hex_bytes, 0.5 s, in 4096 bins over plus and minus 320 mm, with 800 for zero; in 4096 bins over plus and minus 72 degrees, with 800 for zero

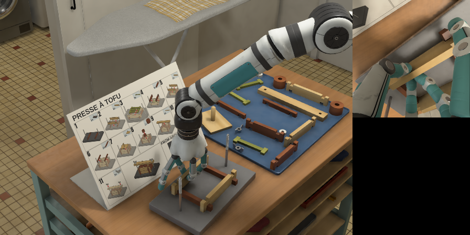R 28 1022 1132, 1 100 1, 79 0 -61, 8, tips 0 -12 145, 89 -29 145, 7 10 145, -7 10 145, -89 -29 145. Base. Camera 1086, 0 59 81, 100 1 0

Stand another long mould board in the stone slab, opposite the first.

7FF802833800800800FFF8007D981D80080080080E8258197EF81F81D800800800800800800
